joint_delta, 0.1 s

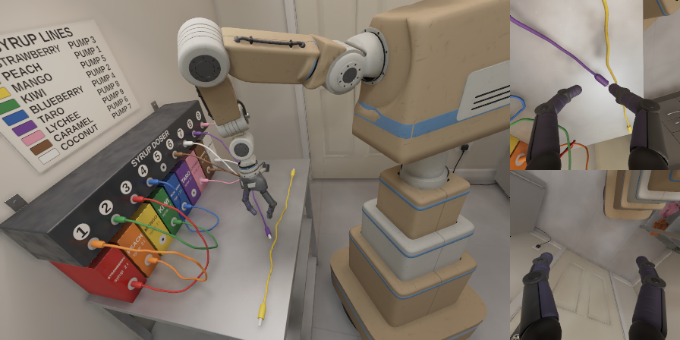R joints -14 138 25 135 -55 32 73, 271 -345 285, 0 0 -100, 0 100 0, 126, tips 0 -74 146, 0 74 147. L joints 10 115 -71 128 -35 -8 148, 57 533 71, -15 2 -99, -72 -69 9, 41, tips 0 29 146, 0 -28 147. Torso joints 538. Base. Camera -477 569 609, 82 -8 -57, -25 -94 -22

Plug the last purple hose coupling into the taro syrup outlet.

L514512448493557514515501t500500500i500500500
